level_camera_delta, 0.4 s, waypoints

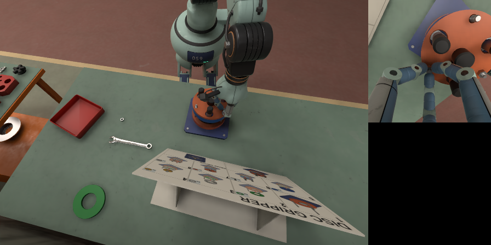R 127 490 316, 0 100 0, 9 0 100, 9, tips 0 -13 146, 11 6 146, -11 6 146. Base. Camera 614, -2 88 48, 100 2 0

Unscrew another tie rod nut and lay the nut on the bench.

R500501501500499500508t500497500i503502501m496503501
